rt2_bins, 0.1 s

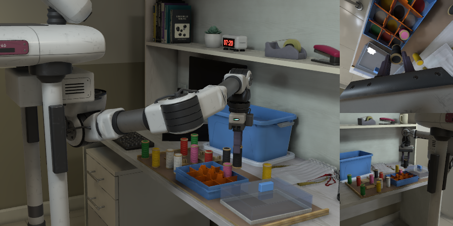R 704 -136 155, 1 -1 -100, 70 71 0, 30. Base. Camera -170 -1272 579, 47 86 -22, 88 -48 1

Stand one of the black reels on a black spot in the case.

0 128 128 119 128 128 128 193 128 128 128
